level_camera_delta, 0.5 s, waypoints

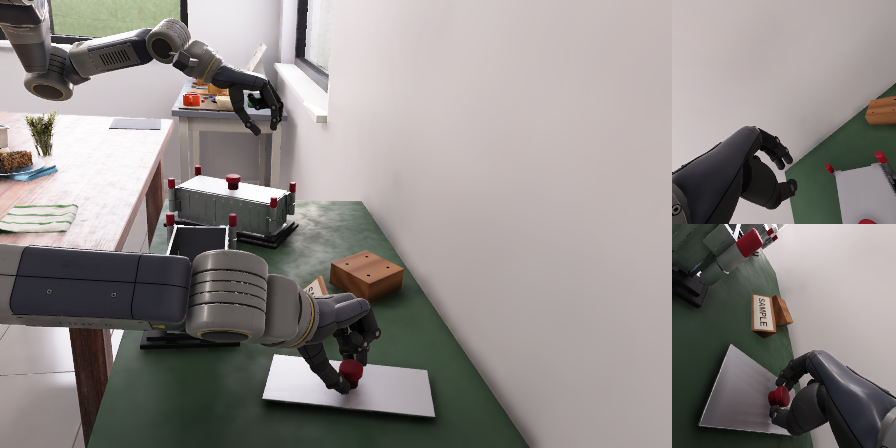R 48 396 504, 47 88 5, 33 -23 92, 26, tips 15 26 124, 24 66 126, 6 68 125, -10 41 66, -22 39 60. L -127 222 1030, 39 92 3, -92 39 -8, 20, tips 15 -29 125, 24 -64 126, 7 -64 126, -10 -40 66, -21 -39 60. Base. Camera 426, 3 38 92, 100 -8 0

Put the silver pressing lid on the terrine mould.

R500501499500500500478t501517495i499489497m499490497r500500496l501501496 L500500500500500500499t500500500i500500500m500500500r500500500l501500499 B500500500
